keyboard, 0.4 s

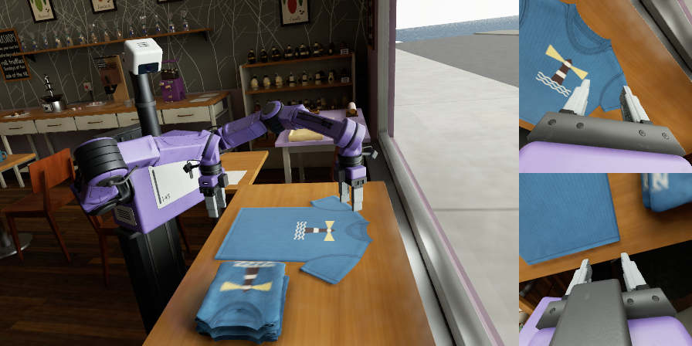R -189 482 996, -1 100 0, -29 0 -96, 56. L 219 485 951, 0 100 0, 32 0 -95, 56. Base. Camera 1444, -4 35 93, 99 11 0

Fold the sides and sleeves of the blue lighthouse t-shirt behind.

R> d3 f36 w19 q2 L> d10 f35 s1 e14
